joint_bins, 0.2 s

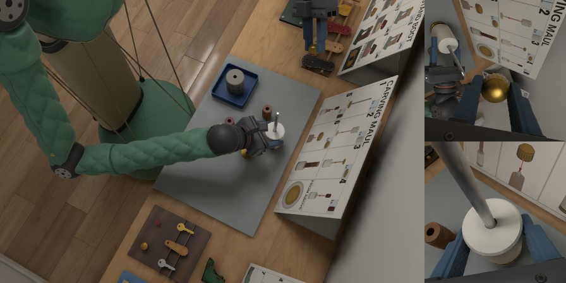R joints 5 20 -22 113 -139 61 -23, 690 -70 77, 49 60 -63, 77 -63 0, 59. L joints 46 44 -47 122 -115 68 124, 717 79 351, 37 -60 -71, 75 -25 61, 31. Torso joints 858. Camera 808 -527 1213, -23 29 -93, 89 45 -8

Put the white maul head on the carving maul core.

127 128 128 127 128 126 127 114 128 128 128 128 128 128 128 0 128
